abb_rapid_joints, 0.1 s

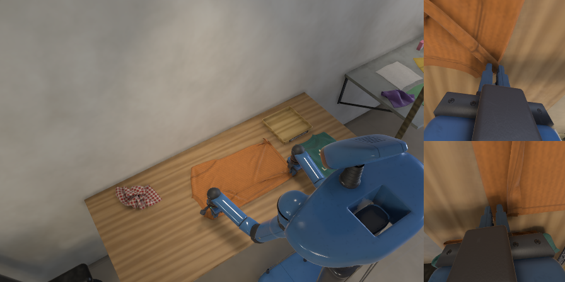R joints 4 12 91 0 -103 -95, 507 -243 843, 0 0 -100, 100 2 0, 12. L joints 15 16 84 0 -101 -104, 522 332 842, 0 0 -100, -100 -2 0, 12. Torso joints 716. Base. Camera -373 829 2741, 56 -31 -77, -52 -85 -3
T_ROB_R: MoveAbsJ [3.6,11.7,91.0,-0.2,-102.5,-94.6], vmax, fine, tool0;
T_ROB_R: g_MoveTo 11.6;
T_ROB_L: MoveAbsJ [14.7,16.3,84.5,-0.2,-100.7,-103.8], vmax, fine, tool0;
T_ROB_L: g_MoveTo 12.3;
Set_torso [716.3];
Set_base [0.0,0.0,0.0];

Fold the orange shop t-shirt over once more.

T_ROB_R: g_MoveTo 6.7;
T_ROB_L: MoveAbsJ [14.7,16.2,84.7,-0.2,-100.7,-103.9], vmax, fine, tool0;
T_ROB_L: g_MoveTo 7.3;
